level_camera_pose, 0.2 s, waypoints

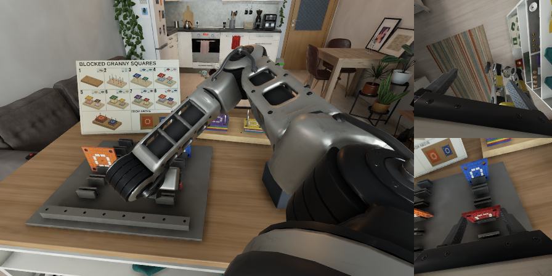R -111 380 374, 7 71 70, 100 0 -10, 75. L -397 207 -204, 0 100 0, 60 0 80, 110. Base. Head -53 34. Camera 448, 0 56 83, 100 0 0
R472595344507571570600500490075 L401552199500600500560500580110 B500500500 E500500

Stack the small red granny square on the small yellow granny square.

R472591344507571570600500490065 E501500
